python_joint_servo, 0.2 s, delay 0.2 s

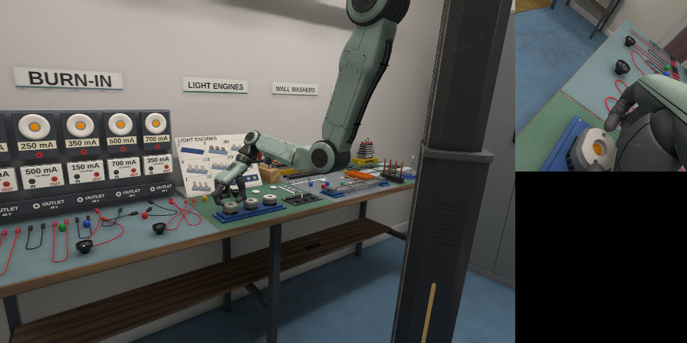R joints 22 9 88 38 -93 -80, 532 -38 847, -1 3 -100, 47 88 2, 29, tips 22 23 129, 22 89 130, 8 52 87, -13 48 78. Torso joints 750. Base. Camera -24 826 1233, 44 -86 -24, -89 -46 2
arm.servo_j([0.376, 0.161, 1.531, 0.667, -1.618, -1.389])
arm.gripper.move(0.029)
arm.move_thumb(0.022, 0.023, 0.129)
arm.move_index(0.022, 0.089, 0.130)
arm.move_middle(0.008, 0.052, 0.087)
arm.move_ring(-0.013, 0.048, 0.078)
torso.move(0.750)
base.move(0.000, 0.000, 0.000)

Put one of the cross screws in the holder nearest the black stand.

arm.servo_j([0.393, 0.152, 1.586, 0.668, -1.649, -1.355])
arm.gripper.move(0.028)
arm.move_thumb(0.022, 0.024, 0.128)
arm.move_index(0.022, 0.088, 0.130)
arm.move_middle(0.008, 0.052, 0.089)
arm.move_ring(-0.013, 0.048, 0.079)
